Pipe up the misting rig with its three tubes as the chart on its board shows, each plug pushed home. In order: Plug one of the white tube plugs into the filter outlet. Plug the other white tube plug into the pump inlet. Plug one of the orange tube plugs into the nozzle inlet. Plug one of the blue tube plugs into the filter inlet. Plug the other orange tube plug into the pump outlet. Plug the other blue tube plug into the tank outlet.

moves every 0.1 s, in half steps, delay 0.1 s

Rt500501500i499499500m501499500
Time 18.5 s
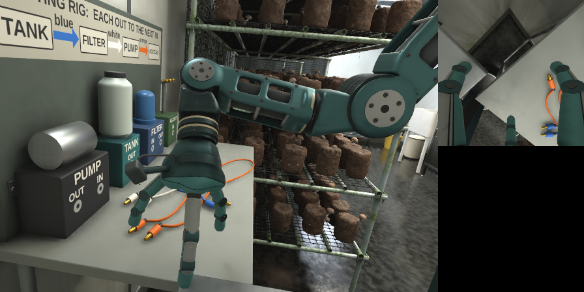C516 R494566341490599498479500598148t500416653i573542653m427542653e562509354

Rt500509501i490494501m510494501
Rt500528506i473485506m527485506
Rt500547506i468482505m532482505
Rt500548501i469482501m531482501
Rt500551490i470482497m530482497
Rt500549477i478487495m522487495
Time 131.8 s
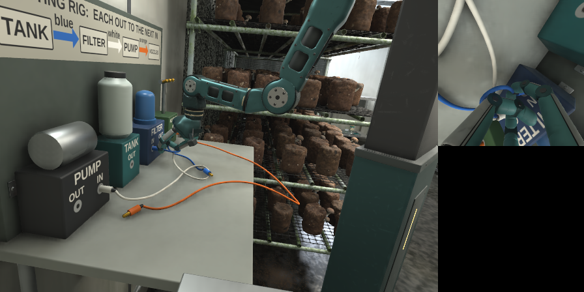C516 R462572464435576507424435509016t500530606i508505649m492505648e546517435

hold
R500496500
hold
hold
hold
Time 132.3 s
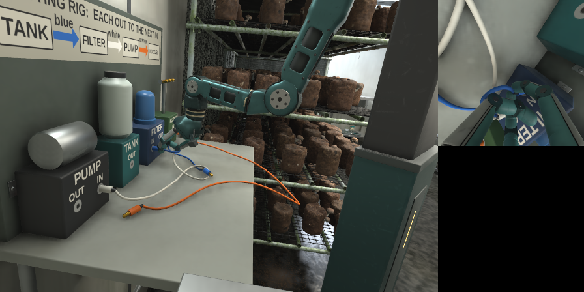C516 R462572464434575507426434509017t500530606i509505650m491505649e548517434

R500494500
hold
hold
Ri493496494m507496494
Ri513507498m487507498
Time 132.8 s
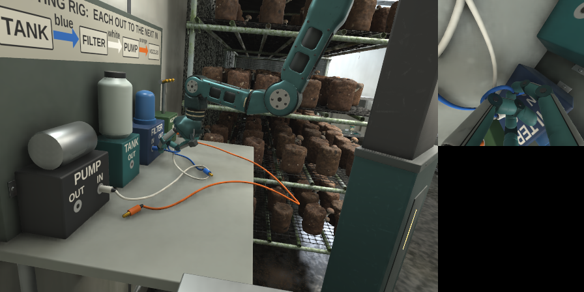C516 R463572464434575507425434509017t500530606i509505650m491505649e548517434

hold
Ri513507497m487507497
Ri510506500m491505501
Ri502501504m499501504
Ri497498505m503498505
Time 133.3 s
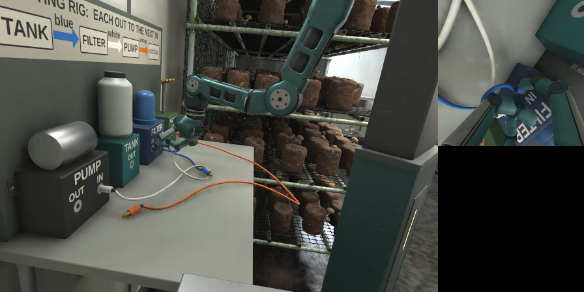C516 R462571464434575508426433509039t500530606i524514647m477513647e548517434

Rm505497504
hold
Ri498499501m502499501
hold
hold
Ri499499500
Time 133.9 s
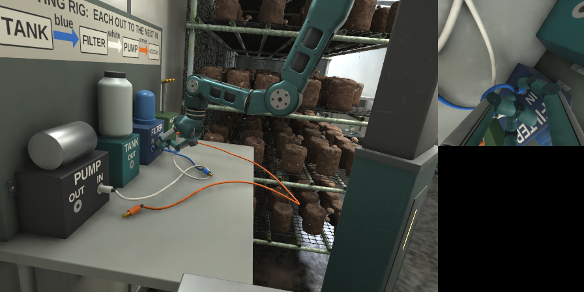C516 R462571464434575508426434509033t500530606i520511652m481511652e548517434

hold
R500502500
hold
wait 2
R510480497
R518462491500496500500
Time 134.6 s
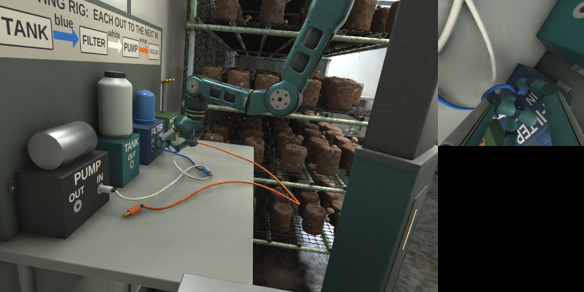C516 R462572464434575508426434509032t500530606i519511652m481511652e548517434

R525458478500482500500
R529466464499468498500
R531476449499462498500
R528484438501462498500
R526494426501460498500
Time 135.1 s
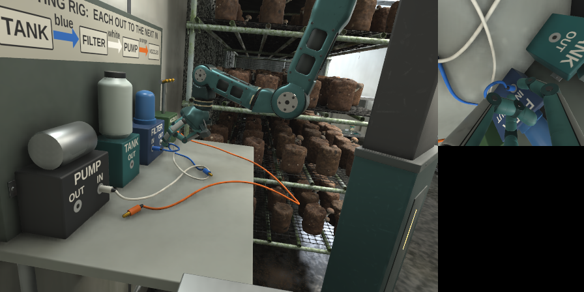C516 R469563456434575495425434495032t500530606i519511652m481511652e553519432

R525498416499460498500
R524502403500460500500
R522506398500460500500
R521510392499462498500
R518512391499464498500
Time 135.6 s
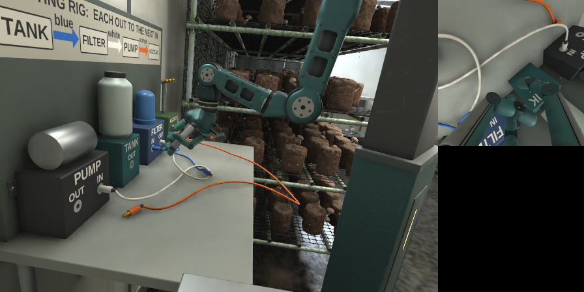C516 R476563433441576474430435468032t500530606i519511652m481511652e560520427

R516516389499464498500
R514518392500466500500
R513524396500468500500
R514528406500470500500
R511528430499478498500
